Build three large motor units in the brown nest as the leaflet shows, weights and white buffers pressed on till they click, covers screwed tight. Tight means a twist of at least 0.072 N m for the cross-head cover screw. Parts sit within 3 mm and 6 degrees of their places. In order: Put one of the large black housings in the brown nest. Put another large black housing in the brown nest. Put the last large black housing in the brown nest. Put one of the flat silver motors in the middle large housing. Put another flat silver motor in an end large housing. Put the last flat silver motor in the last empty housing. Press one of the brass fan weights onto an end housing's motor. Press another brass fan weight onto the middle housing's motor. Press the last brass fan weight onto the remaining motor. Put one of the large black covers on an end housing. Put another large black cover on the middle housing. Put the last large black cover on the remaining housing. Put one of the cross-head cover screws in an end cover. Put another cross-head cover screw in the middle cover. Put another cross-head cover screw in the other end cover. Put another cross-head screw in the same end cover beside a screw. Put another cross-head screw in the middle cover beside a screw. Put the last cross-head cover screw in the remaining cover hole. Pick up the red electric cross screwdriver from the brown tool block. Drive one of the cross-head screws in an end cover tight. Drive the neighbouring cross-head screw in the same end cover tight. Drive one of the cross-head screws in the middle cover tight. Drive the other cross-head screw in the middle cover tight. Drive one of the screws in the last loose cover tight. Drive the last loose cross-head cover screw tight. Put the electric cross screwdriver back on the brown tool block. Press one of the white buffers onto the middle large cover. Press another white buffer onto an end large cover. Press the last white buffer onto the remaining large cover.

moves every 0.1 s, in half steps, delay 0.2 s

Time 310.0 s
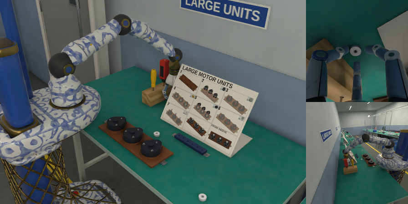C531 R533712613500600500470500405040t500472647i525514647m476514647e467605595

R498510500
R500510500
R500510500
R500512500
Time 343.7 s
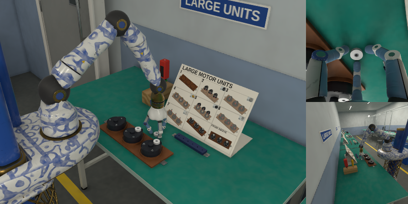C531 R509717538500600500596500474041t500472646i525514646m475514646e469584529

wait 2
Rt500502500i497499500m502499500
Rt500505500i495498500m504498500
Rm504498500
Rt500505500i495497500m504497500
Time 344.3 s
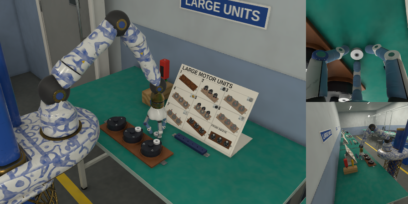C531 R509717538500600500596500474039t500473646i525514647m476514646e469584529

Rt500505500i495497500m504497500
Rt500505500i495497500m504497500
Rt500505500i495497500m504498500
Rt500501500i499499500m501500500
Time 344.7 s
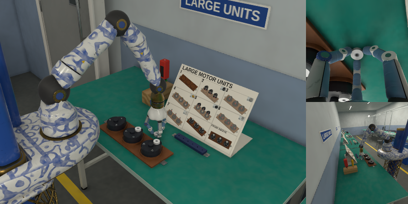C531 R509717538500600500596500474029t500479646i520512647m480511647e469584529

Rt500502499i496497498m504498498
hold
hold
hold
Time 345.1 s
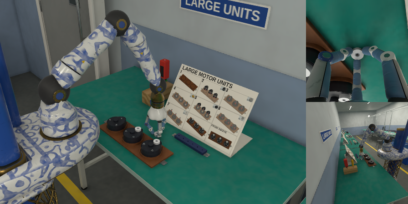C531 R509717538500600500596500474025t500481647i518511647m482510647e469583529

R498482500t500503499
R496460502
R484436505
R465424510500502500500
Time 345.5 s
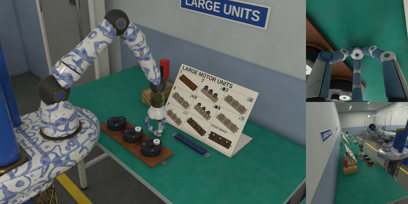C531 R508714538500600500596500474024t500480647i518510647m482510646e468583528

R433434521500504500500
R406456530500504500500
R394480533498504500500
R392496535498504502500
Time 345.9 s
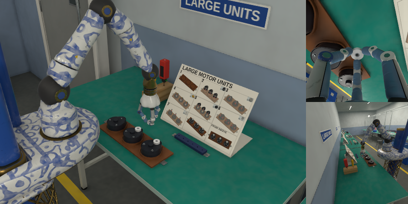C531 R498700541501600500596500472024t500481647i518510647m482510646e456571527

R396504533i496499499m502497499
R405508527500502502500
R429510521
R455512514500502502500
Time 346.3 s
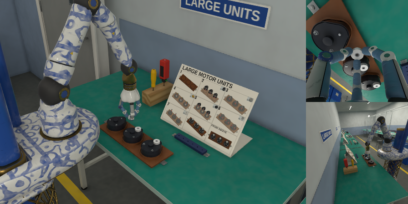C531 R478699548501600500595499470024t500481647i518510647m482510646e442565530

R480508507
hold
hold
hold
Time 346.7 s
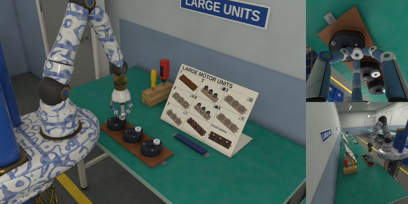C531 R467701551500600500595500469024t500481647i518511647m482509647e438565532

R498502508i497497499m504499499
R495504516
R495506518
R495506516
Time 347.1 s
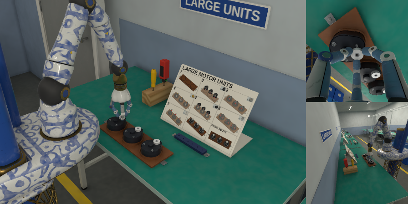C531 R466701552500600500595500469024t500481647i518511647m482510647e438565533

R498504510
hold
hold
hold
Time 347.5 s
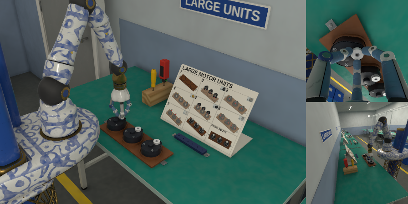C531 R465703555500600500595500469024t500481647i518510647m482510647e437566535

R500502500
R500506500
R500510498
R500510498
R500510500i496498498m502497498
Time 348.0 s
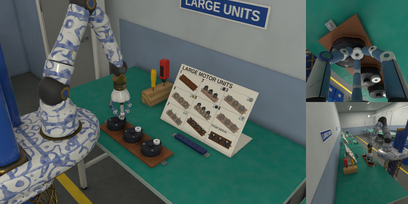C531 R465704555500600500595500469024t500481647i518510647m482510647e438567535

R500510500
R500510500
R500498500
hold
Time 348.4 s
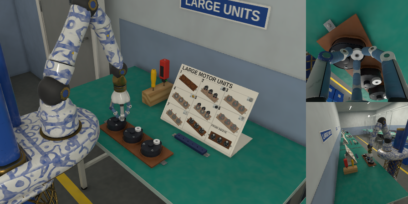C531 R465705555500600500595500469024t500481646i518510646m482510646e439568536

hold
hold
Ri498498499m503499499
hold
Rt500502499i499499499m502499499
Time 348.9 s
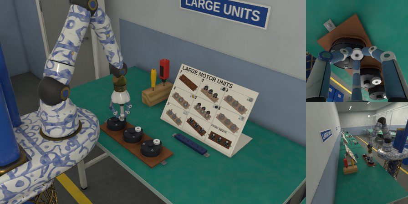C531 R466705555500600500595500469024t500480647i518511646m481509646e439568536

Rt500501500i499500500m500499500
Rt500499500i500501500m499500500
Rt500498500i501501500m498500500
Rt500497500i502501500m498501500
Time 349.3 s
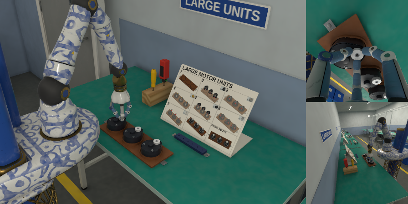C531 R465705555500600500595500469025t500480647i518511646m481510646e439568536

Rt500497500i503501500m497501500
Rt500495500i503502500m497502500
Ri503501500m498502500
hold
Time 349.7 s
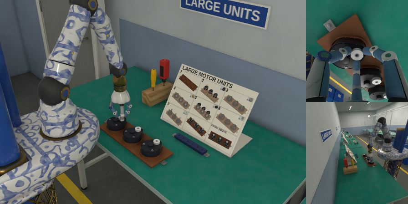C531 R466705555500600500595500469030t500477647i520512647m479511646e439568536

hold
R500494500
R500482500
R500478500t500506500i496498500m504498501
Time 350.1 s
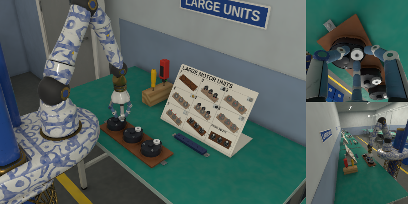C531 R466705555500600500595500469036t500473647i523513647m477513646e439568536

Rt500511500i491495500m509496501
Rt500513500i490494500m510495500
R500500500t500503499i497498499m503498499
Rt500504498i495497498m505497497
